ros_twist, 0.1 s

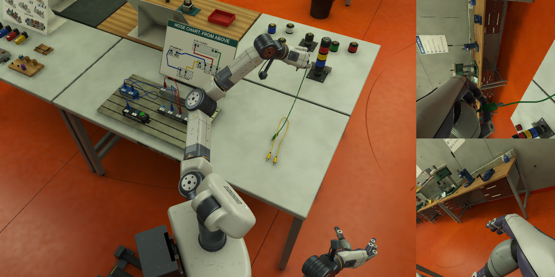R 520 -82 235, 58 72 -38, 76 -65 -6, 96, tips 15 -12 123, 21 106 124, 4 106 125, -13 107 122, -28 104 102. L 625 558 444, 58 50 -64, -66 76 0, 2, tips 18 -34 106, 18 -57 108, 6 -45 63, -10 -43 55, -22 -42 50. Base. Camera -63 -399 1400, 18 60 -78, 94 -33 -4

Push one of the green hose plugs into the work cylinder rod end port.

right_twist: {linear: {x: 0.000, y: 0.000, z: 0.000}, angular: {x: 0.00, y: 0.00, z: 0.00}}
right_gripper: {position: 0.096}
right_thumb: {thumb_x: 0.000, thumb_y: 0.000, thumb_z: 0.000}
right_index: {index_x: 0.000, index_y: 0.000, index_z: 0.000}
right_middle: {middle_x: 0.000, middle_y: 0.000, middle_z: 0.000}
right_ring: {ring_x: 0.000, ring_y: 0.000, ring_z: 0.000}
right_little: {little_x: 0.000, little_y: 0.000, little_z: 0.000}
left_twist: {linear: {x: -0.015, y: 0.005, z: 0.095}, angular: {x: 0.02, y: -0.04, z: -0.02}}
left_gripper: {position: 0.000}
left_thumb: {thumb_x: 0.000, thumb_y: 0.000, thumb_z: 0.000}
left_index: {index_x: 0.000, index_y: 0.000, index_z: 0.000}
left_middle: {middle_x: 0.000, middle_y: 0.000, middle_z: 0.000}
left_ring: {ring_x: 0.000, ring_y: 0.000, ring_z: 0.000}
left_little: {little_x: 0.000, little_y: 0.000, little_z: 0.000}
cmd_vel: {linear: {x: 0.000, y: 0.000}, angular: {z: 0.00}}
